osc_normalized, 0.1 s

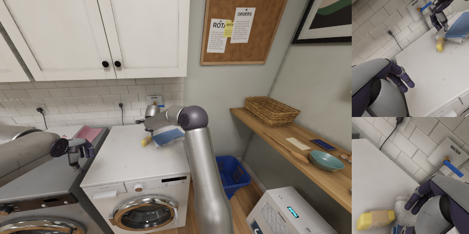R 631 -411 109, 4 -2 -100, 87 -49 4, 32, tips 16 27 137, 25 76 138, 6 76 138, -14 77 133. L 526 -27 214, 0 0 -100, -82 58 0, 61, tips 17 -13 137, 26 -89 138, 5 -90 138, -15 -90 134. Camera 34 -64 619, 61 -61 -51, -70 -71 0

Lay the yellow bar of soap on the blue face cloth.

[0.007, 0.012, -0.003, 0.000, 0.000, 0.042, 0.12, 0.000, -0.034, -0.001, 0.003, 0.035, 0.000, 0.000, 0.035, 0.000, -0.003, 0.035, 0.000, 0.000, 0.000, 0.000, 0.000, 0.000, 0.000, -0.15, 0.000, 0.000, 0.000, 0.000, 0.000, 0.000, 0.000, 0.000, 0.000, 0.000, 0.000, 0.000]
